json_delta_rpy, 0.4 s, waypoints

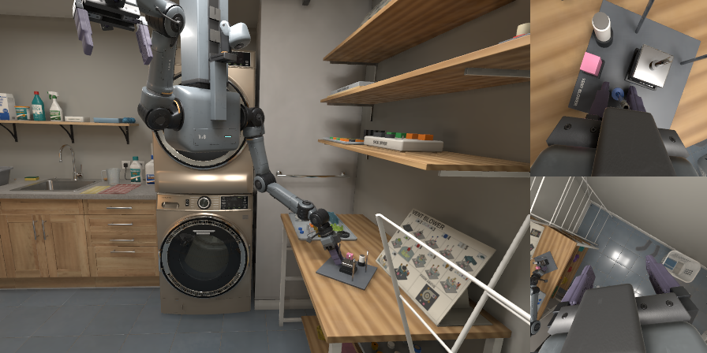R 508 -500 1645, 43 0 -90, 0 -100 0, 94. L 531 354 920, 46 17 -87, 35 -94 0, 34. Base. Camera 1111 -682 1515, -71 68 -19, 69 72 3

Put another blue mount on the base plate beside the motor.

{"left": {"position": {"x": -6.7, "y": 2.8, "z": 79.4}}, "base": {"forward": 0.2, "left": 0.1, "turn_left": 0.0}}
